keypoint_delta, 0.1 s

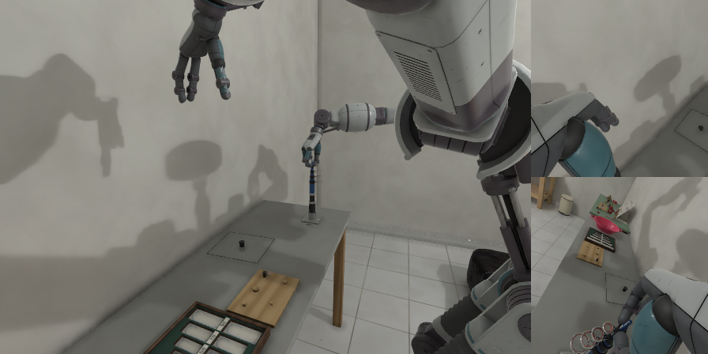R 210 338 1313, -1 100 -4, -71 -4 -70, 4, tips 23 40 134, 27 73 136, 9 56 78. L -144 -16 686, 0 100 0, 77 0 -64, 119, tips 21 14 152, 30 -130 154, 6 -130 154. Camera 622, -1 28 96, 100 5 0

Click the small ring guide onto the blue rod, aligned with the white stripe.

R500500500507501506494500494t501492499i499509499m500498506 L500500500
